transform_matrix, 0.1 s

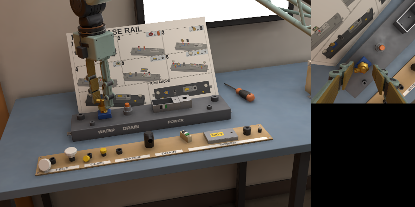R 625 -814 118, 0 0 -100, -59 81 0, 58. Base. Camera 604 395 677, -12 -89 -45, -98 17 -6
matrix: -0.811 -0.586 -0.002 0.625 -0.586 0.811 0.000 -0.814 0.002 0.002 -1.000 0.118; gripper: 0.058
base: 0.000 0.000 0.000

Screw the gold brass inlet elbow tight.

matrix: -0.547 -0.837 -0.002 0.625 -0.837 0.547 -0.001 -0.814 0.002 0.002 -1.000 0.118; gripper: 0.057
